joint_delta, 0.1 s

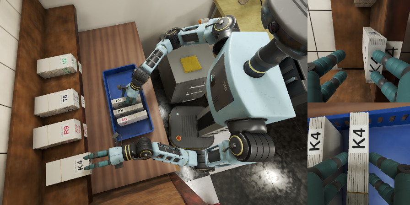R joints 49 29 -65 100 37 -69 139, 547 -35 74, 49 27 -83, 28 -95 -14, 25, tips 19 -20 131, 19 21 131, -19 21 132, -19 -25 131. L joints 8 13 -6 112 -31 -38 40, 628 299 251, 97 25 0, 0 0 -100, 38, tips 19 28 131, 19 -27 131, -19 -27 131, -19 27 131. Torso joints 705. Base. Camera 374 262 857, 1 -34 -94, -100 -1 0

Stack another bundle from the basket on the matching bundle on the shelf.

R501500500500501500500482t500515494i500482492m500479491r500521493 L544502501445509516500501t500500500i500500500m500500500r500500500 B500500500
